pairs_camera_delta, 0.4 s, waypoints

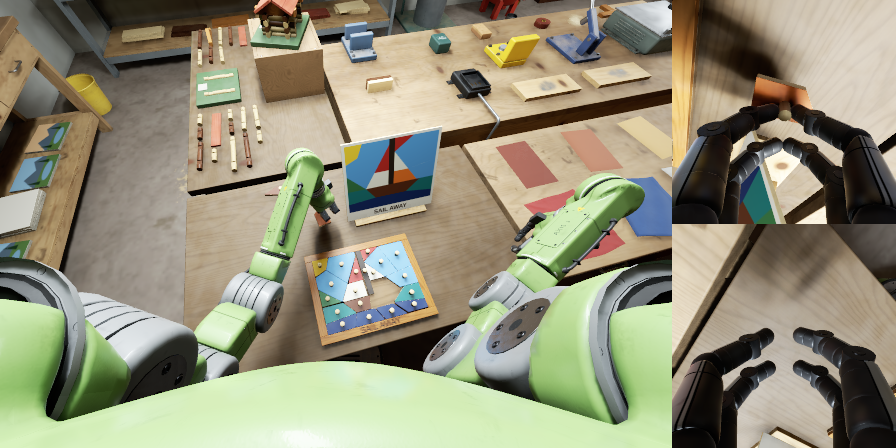R 537 63 724, 0 47 88, -57 72 -38, 17, tips 18 -16 147, 18 17 146, -18 17 146, -18 -17 147. L -33 -45 816, 16 33 93, -62 -70 36, 9, tips 18 13 146, 18 -12 146, -18 -8 144, -18 7 144. Base. Head 0 62. Camera 780, 0 -47 -88

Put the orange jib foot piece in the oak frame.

R: position x=+0 y=+0 z=+0 rotation rx=+0.0 ry=+0.1 rz=+0.0 grip=+1 thumb thumb_x=+0 thumb_y=+0 thumb_z=+0 index index_x=+0 index_y=+0 index_z=+0 middle middle_x=+0 middle_y=+0 middle_z=+0 ring ring_x=+0 ring_y=+0 ring_z=+0 | L: position x=+65 y=+110 z=-57 rotation rx=-0.9 ry=+20.1 rz=+38.5 grip=-9 thumb thumb_x=+0 thumb_y=-3 thumb_z=-1 index index_x=+0 index_y=+6 index_z=-2 middle middle_x=+0 middle_y=+1 middle_z=+0 ring ring_x=+0 ring_y=-1 ring_z=+0 | base forward=+0 left=+0 turn_left=+0.0 | head pan=+0.1 tilt=-0.2
